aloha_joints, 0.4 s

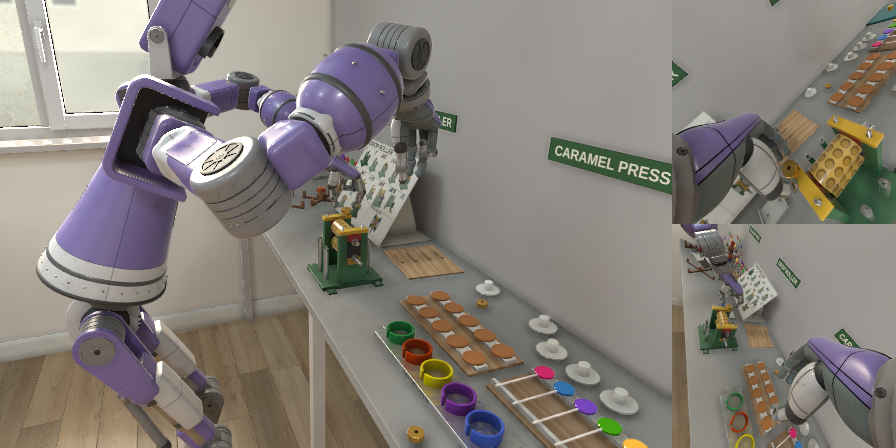R joints 86 82 -33 106 105 -86 -14, 422 -349 394, 1 0 -100, 76 64 0, 37, tips 15 21 124, 23 73 125, 6 73 125, -10 40 66. L joints 122 48 -114 120 53 -54 68, 491 114 190, 0 0 -100, -95 32 1, 34, tips 15 -22 124, 24 -71 125, 7 -71 125, -10 -40 66. Torso joints 471. Base. Camera 29 -1044 592, 33 88 -35, 94 -35 1
[2.126, 0.846, -1.984, 2.089, 0.929, -0.940, 1.182, 0.35, 0.015, -0.022, 0.124, 0.024, -0.071, 0.125, 0.007, -0.071, 0.125, -0.010, -0.040, 0.066, 1.494, 1.427, -0.577, 1.847, 1.835, -1.493, -0.245, 0.39, 0.015, 0.021, 0.124, 0.023, 0.073, 0.125, 0.006, 0.073, 0.125, -0.010, 0.040, 0.066, 0.471, 0.000, 0.000, 0.000]

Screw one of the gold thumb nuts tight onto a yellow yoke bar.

[2.043, 0.558, -1.876, 1.988, 0.990, -1.625, 2.096, 0.35, 0.015, -0.022, 0.124, 0.024, -0.070, 0.125, 0.007, -0.071, 0.125, -0.010, -0.040, 0.066, 1.492, 1.427, -0.578, 1.848, 1.835, -1.491, -0.246, 0.39, 0.015, 0.021, 0.124, 0.023, 0.073, 0.125, 0.006, 0.074, 0.125, -0.010, 0.040, 0.066, 0.472, 0.000, 0.000, 0.000]
